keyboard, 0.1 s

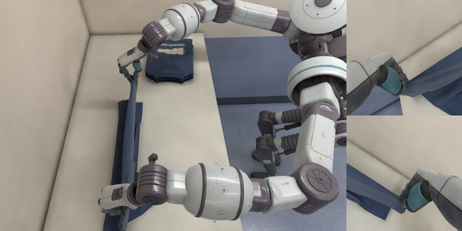R -196 848 873, -3 100 0, -100 -3 -4, 0, tips 20 44 153, 30 60 154, 7 61 154. L -170 851 272, -2 100 -1, 100 2 5, 0, tips 21 -43 154, 29 -63 155, 6 -63 154. Base. Camera 1049, 0 79 61, 100 0 0

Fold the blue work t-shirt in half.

R> d7 f6 w1 L> d6 f7
